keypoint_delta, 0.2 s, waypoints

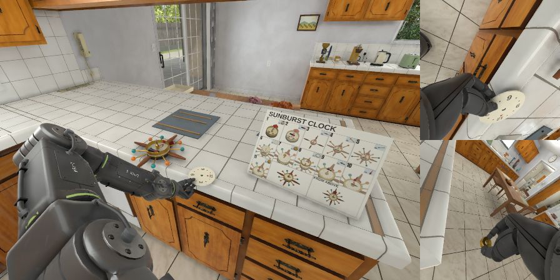R 646 464 223, 0 100 0, 91 0 40, 8, tips 12 26 104, 12 55 106, 5 38 53, -9 36 47, -18 35 42. L -73 556 536, 69 4 72, 3 -100 2, 0, tips 13 -34 104, 20 -44 106, 5 -44 105, -8 -33 51, -17 -32 46. Base. Head 48 33. Camera 570, 0 54 84, 100 0 0

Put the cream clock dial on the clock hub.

R500500500507500503493500496t501515495i503483495m500500500r500499500l500500500 L503486505501500501501500501t502482493i497510496m499509495r500500500l500500500 B500500500 E500500
